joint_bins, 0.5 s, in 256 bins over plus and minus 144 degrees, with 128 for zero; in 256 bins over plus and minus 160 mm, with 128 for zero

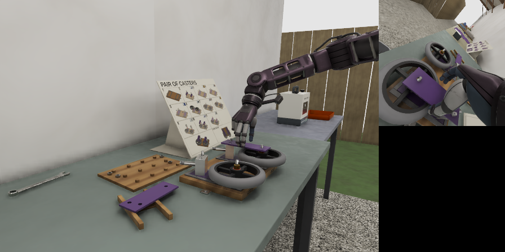R joints 65 81 -87 74 131 -59 -86, 417 -434 88, 1 -2 -100, 48 88 -1, 61, tips 13 2 105, 19 76 105, 5 76 105, -9 34 56, -18 33 50. Torso joints 706. Base. Camera 503 393 307, 11 -97 -21, -99 -12 1

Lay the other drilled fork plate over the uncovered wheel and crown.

132 130 130 131 125 123 132 195 128 128 128 129 129 128 128 129 128 128 128 128 128 128 128 128 128 128 128
